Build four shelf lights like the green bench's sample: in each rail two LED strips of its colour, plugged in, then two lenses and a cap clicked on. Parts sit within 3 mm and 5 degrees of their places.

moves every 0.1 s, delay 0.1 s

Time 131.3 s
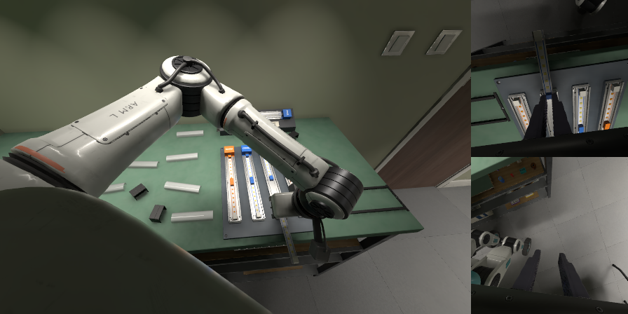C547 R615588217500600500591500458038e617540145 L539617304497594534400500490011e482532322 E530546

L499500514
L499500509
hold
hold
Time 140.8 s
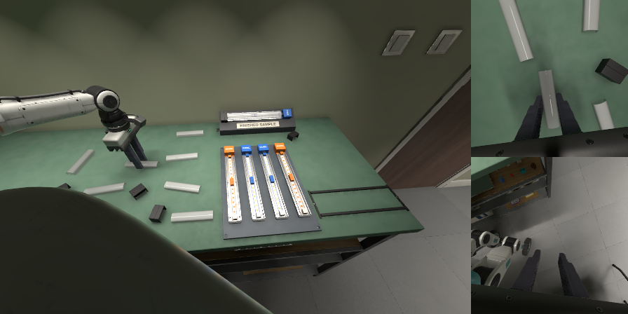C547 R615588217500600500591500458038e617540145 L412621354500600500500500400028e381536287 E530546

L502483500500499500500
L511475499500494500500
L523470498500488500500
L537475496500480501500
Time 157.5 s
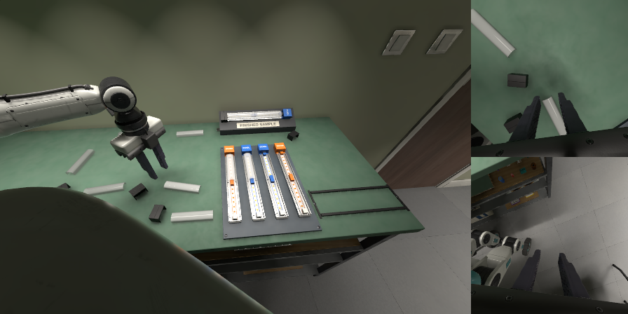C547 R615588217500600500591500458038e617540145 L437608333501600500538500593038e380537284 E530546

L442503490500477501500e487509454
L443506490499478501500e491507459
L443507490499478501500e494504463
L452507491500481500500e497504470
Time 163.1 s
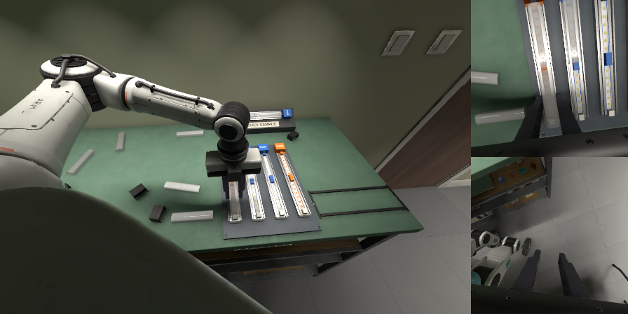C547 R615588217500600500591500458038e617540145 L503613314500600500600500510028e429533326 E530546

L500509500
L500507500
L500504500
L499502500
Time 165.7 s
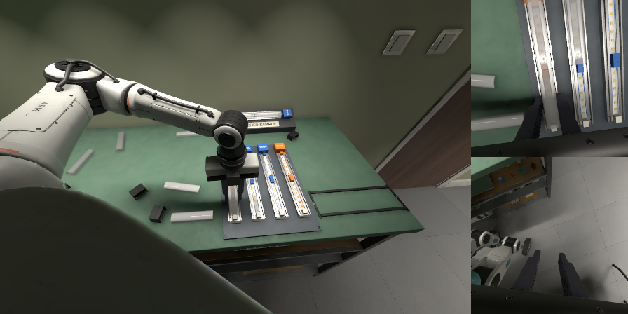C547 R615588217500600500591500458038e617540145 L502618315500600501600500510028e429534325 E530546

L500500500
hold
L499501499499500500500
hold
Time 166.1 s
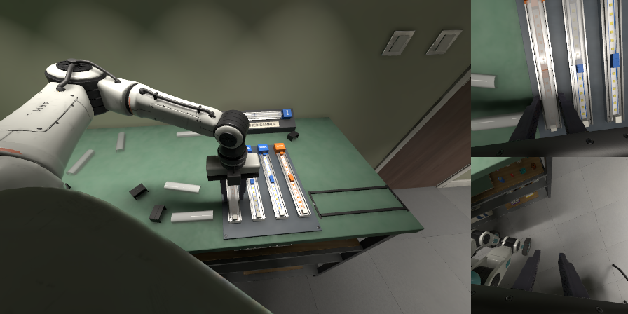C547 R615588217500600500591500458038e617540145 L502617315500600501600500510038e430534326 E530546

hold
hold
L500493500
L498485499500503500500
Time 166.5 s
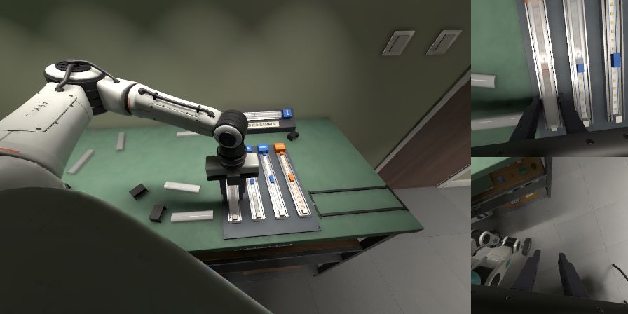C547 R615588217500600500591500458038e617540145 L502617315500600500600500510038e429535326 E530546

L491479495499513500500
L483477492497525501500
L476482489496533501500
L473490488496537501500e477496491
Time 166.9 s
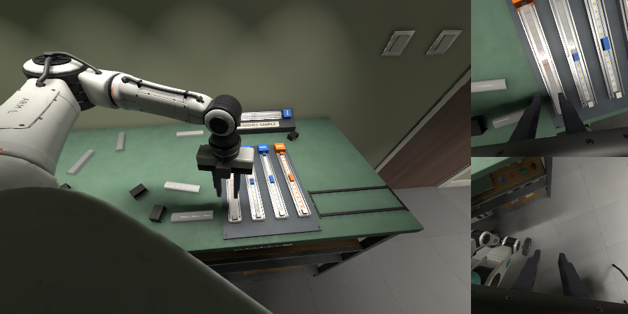C547 R615588217500600500591500458038e617540145 L497608312499600498599500483038e425531324 E530546

L472496487496539502500e482497492
L472498488496540503500e485499493
L471500488497539504500e485499493
L471501488497539504500
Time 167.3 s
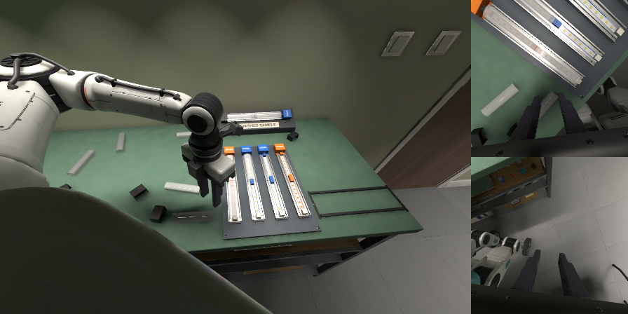C547 R615589217500600500591500458038e617540145 L485607307494600494573500431038e415531320 E530546

L472502489497539504500
L472505490498538504500
L476511491499531504500
L484514494499523503500
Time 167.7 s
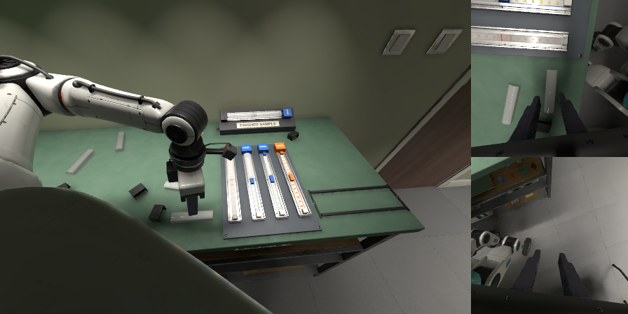C547 R615588217500600500591500458038e617540145 L472607302485599496524500403038e409531317 E530546

L492512497500513502500
L497509499
hold
hold
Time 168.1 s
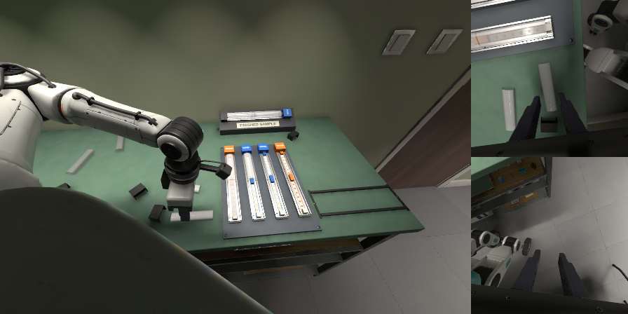C547 R615588217500600500591500458038e617540145 L469612301483598499508500400038e408533316 E530546

hold
L500507501
L500513501
L500516501499499500500
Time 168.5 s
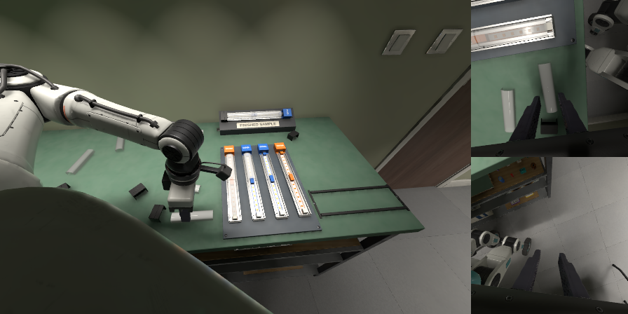C547 R615588217500600500591500458038e617540145 L469614301483598499508500400038e408534316 E530546

L500515501
L500511500500500500500e504500502
L500506499e502499501
hold
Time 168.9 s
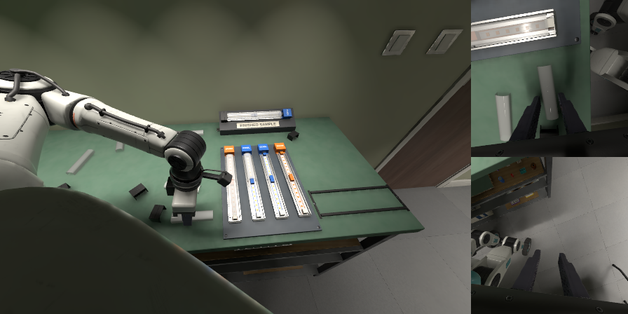C547 R615588217500600500591500458038e617541145 L469620301482598498509500400038e409536317 E530546

L500501500
hold
L500500500500500500462
L500500500
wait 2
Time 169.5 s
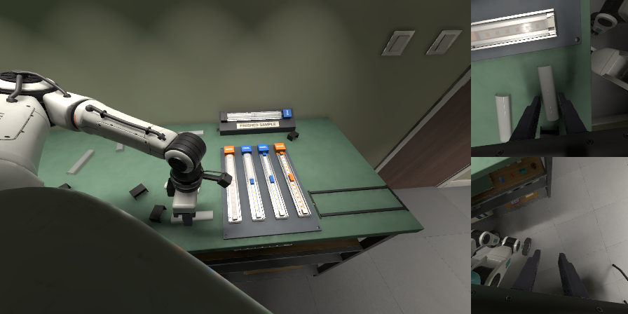C547 R615588217500600500591500458038e617540145 L469621301483598498509500400037e409536317 E530546

hold
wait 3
L500492500
L502484500500498500500
L511476502500490500500
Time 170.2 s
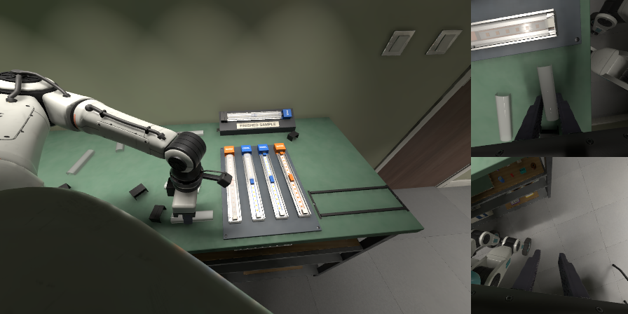C547 R615588217500600500591500458038e617540145 L469620301483598498509500400028e409536317 E530546

L521472505500481500500
L532477508500472500500
L539487509500465500500e532490515
Re500499500 L542495510500462500500
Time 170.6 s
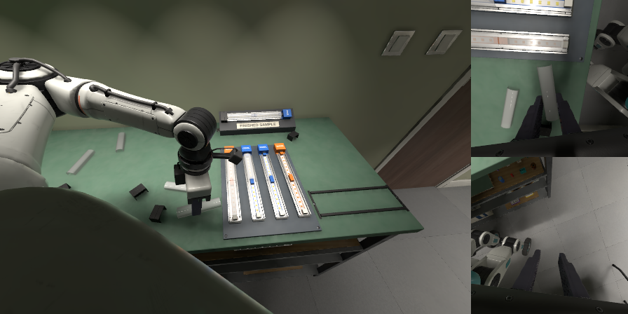C547 R615588217500600500591500458038e617540145 L478609303484599494535500406028e415532320 E530546

L543500510500462500500
L544502510500462499500e529502509
L544502510501461499500e529498507
L543504511501461499500e526500505
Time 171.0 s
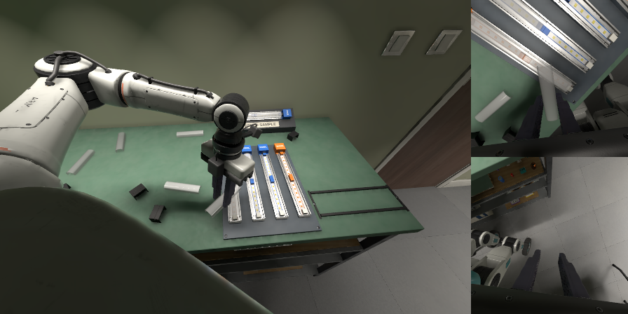C547 R615589217500600500591500458038e617540145 L497608307489598486581500441028e430532326 E530546

Re500501500 L542505511500463499500
L537505510500468499500
L529506507501474499500
L520505505501483499500
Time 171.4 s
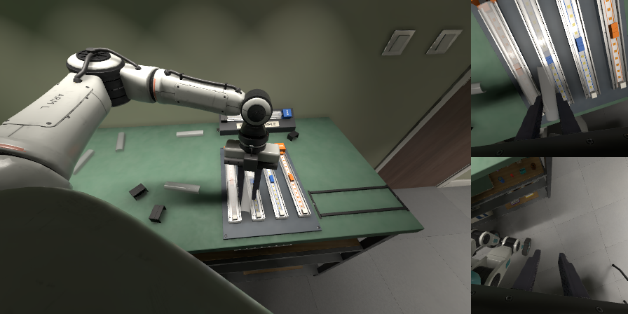C547 R615588217500600500591500458038e617540145 L514610312498598482600501492028e442531328 E530546

L512502503500490500500
L505501502500495500500
hold
hold
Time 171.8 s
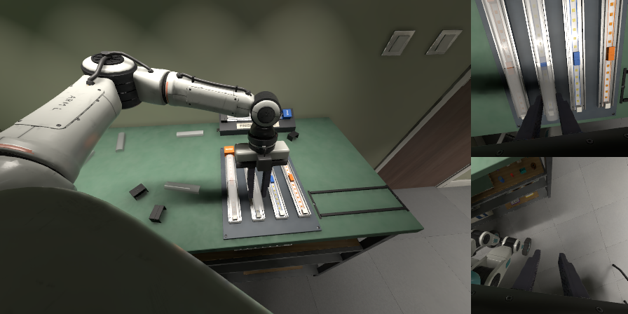C547 R615588217500600500591500458038e617540145 L521611314501598483599500510028e446532328 E530546

hold
L499505499
L499510499
L499511499
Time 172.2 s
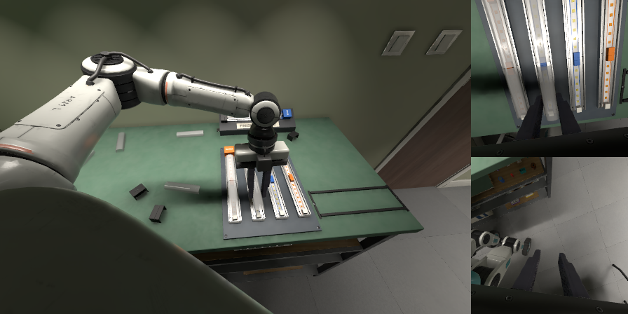C547 R615588217500600500591500458038e617540145 L521612314502598483599500510028e445533328 E530546

L500509500
L500506500
L500504500
L499503500
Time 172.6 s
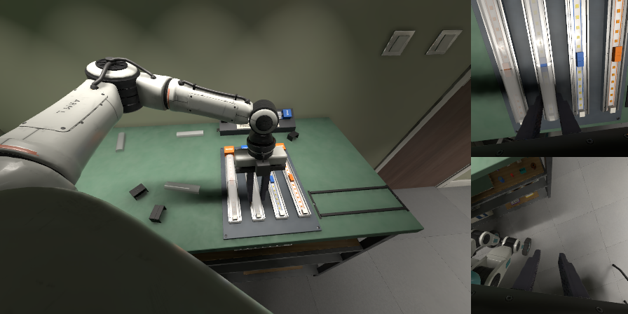C547 R615588217500600500591500458038e617540145 L520616314502598483599500510028e446534328 E530546

L497503500
L496503500
L495503501
L498502503
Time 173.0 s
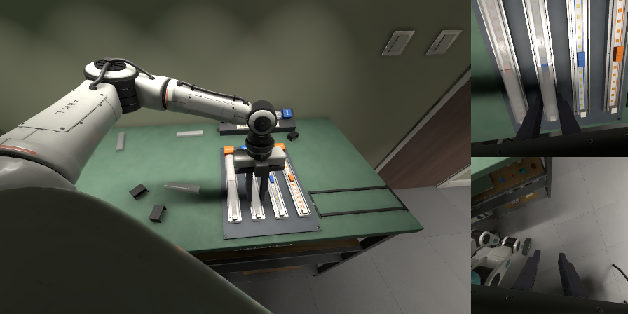C547 R615588217500600500591500458038e617540145 L520616314502598483599500510028e445535328 E530546

L499503505
L500504504
L500504502
L499508501
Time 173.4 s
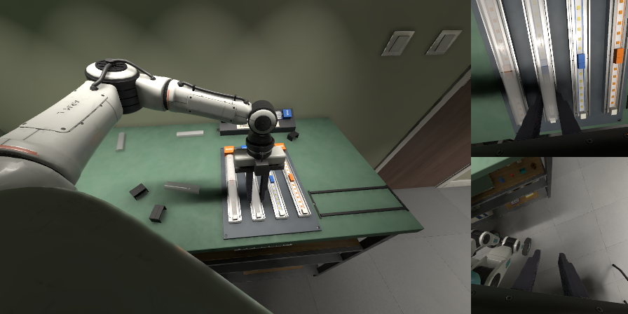C547 R615588217500600500591500458038e617540145 L520617315502598483599500510028e445535328 E530546

L499512501
L499514501
L499515501
L499516501
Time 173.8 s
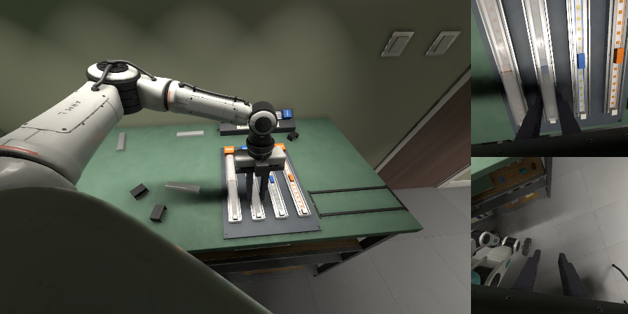C546 R615588218500600500591500458038e617540145 L520617315502599483599500510028e446536329 E530546

L499515501
L499510501
L499505500
L499500500
L499497500
L499496500
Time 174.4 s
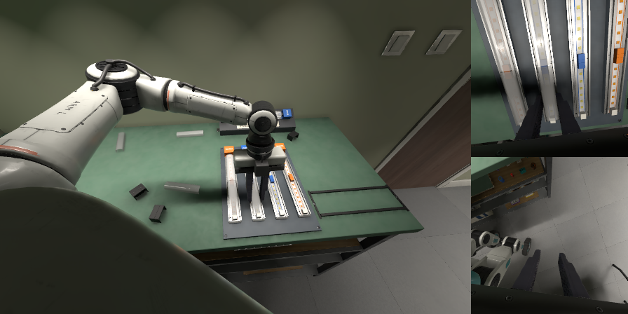C547 R615588217500600500591500458038e617540145 L520617314502599483599500510028e445535328 E530546

hold
hold
L500498500500500500510
L499500500
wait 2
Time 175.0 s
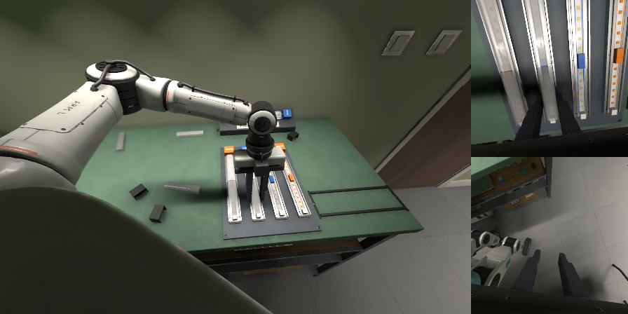C547 R615588217500600500591500458038e617540145 L520617314502599483599500510028e445535328 E530546

L500500500
hold
hold
hold
L498493500
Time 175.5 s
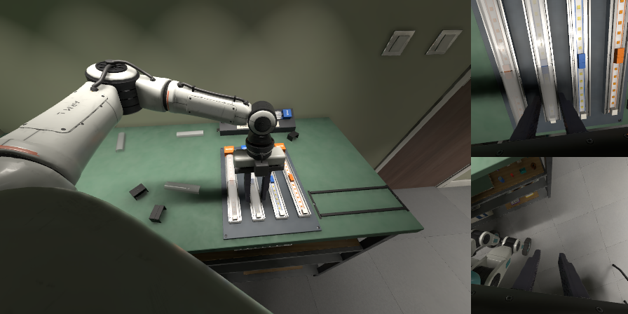C547 R615588217500600500591500458038e617540145 L520617314502599483599500510038e445535328 E530546

L494485502
L477481506500501500500
L459483510501501500500
L446489513502501500500e447492488
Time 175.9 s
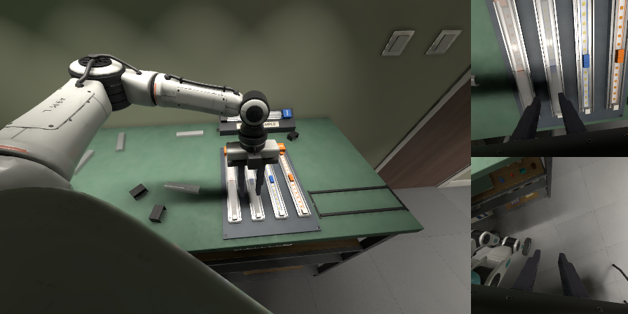C547 R615588217500600500591500458038e616540145 L513611316502599483600500509038e439533328 E530546

Re500500499 L441495515502502501500e446495484
L440499515e446499479
L440500516501501501500
L439501516502501501500
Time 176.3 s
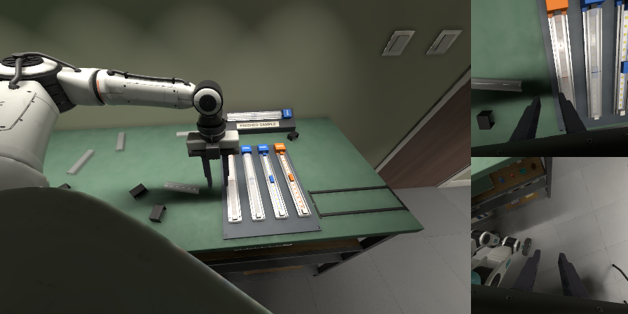C547 R615588217500600500591500458038e617540145 L487608322502599486600499508038e416531320 E530546

L439500515502502501500
L439500515502502501500
L439500516
L439501515501501501500
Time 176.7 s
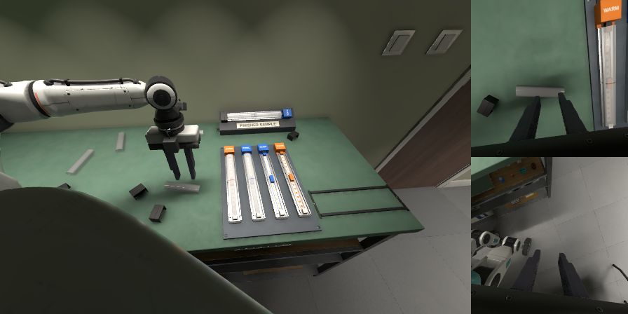C547 R615588217500600500591500458038e617540145 L460608329501599489600499505038e394534305 E530546

L440501515502501501500
L440500516502502501500
L439500516502502501500
L439501516502501501500
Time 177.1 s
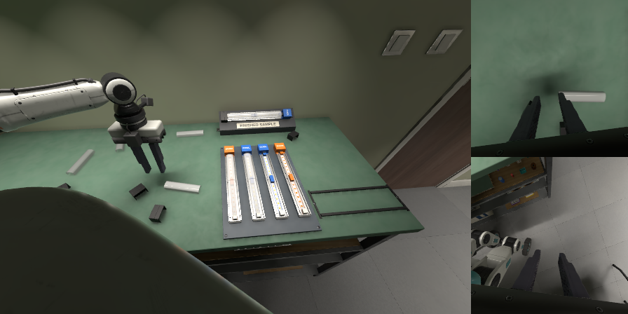C547 R615588217500600500591500458038e617540145 L434608335501600491600499503038e382536289 E530546

L440501516502501501500e490505476
L440500515502501501500e493507481
L440500515502502501500
L440500516502502501500
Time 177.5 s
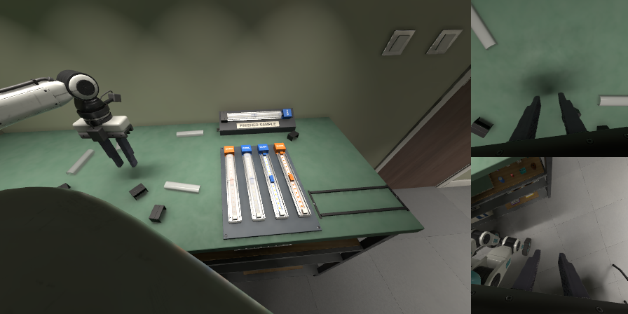C547 R615588217500600500591500458038e617540145 L407609342501600494600499502038e377539278 E530546

L440501516503501501500
L440501516503501501500
L440502516502502501500
L441505517502502501500
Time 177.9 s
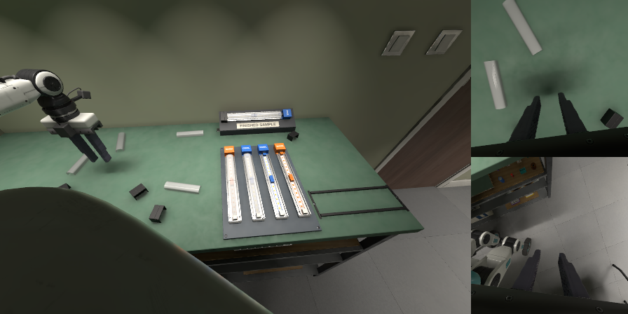C547 R615588217500600500591500458038e617540145 L380609348501600496600499500038e376539275 E530546

L443507517502501501500
L450508514502501501500
L461508511502501501500
L475506509
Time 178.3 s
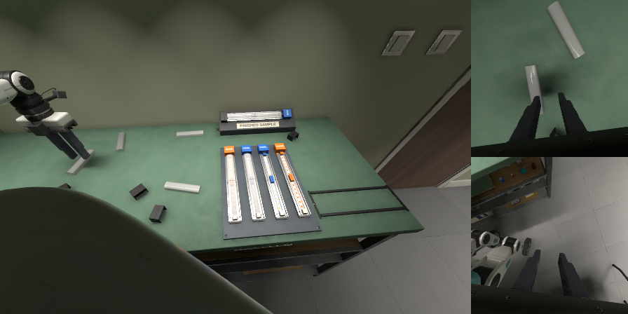C547 R615588217500600500591500458038e617540145 L357612353501600498600499498038e379537282 E530546

L486504506
L494502504501500502500
hold
hold
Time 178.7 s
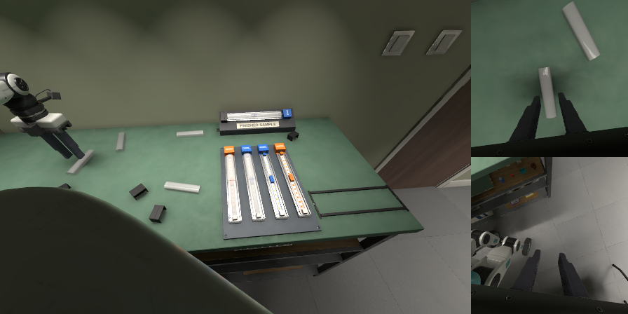C547 R615588217500600500591500458038e617540145 L351614355500600500600500497038e382537288 E530546

hold
L499505502
L497509503
L498513503
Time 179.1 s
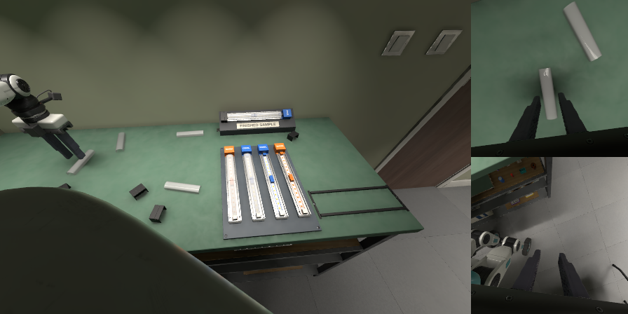C547 R615588217500600500591500458038e617540145 L351615356500600500600500498038e382537288 E530546

L499515502
L500512500
L500507500
L500504500
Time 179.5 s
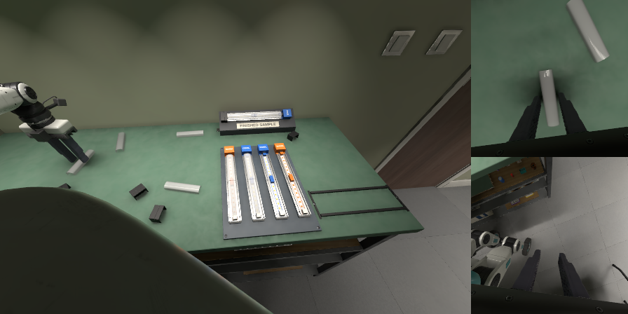C547 R615588217500600500591500458038e617540145 L350620356500600500600500498038e383537291 E530546

L500503500
hold
hold
L500500500500500500462
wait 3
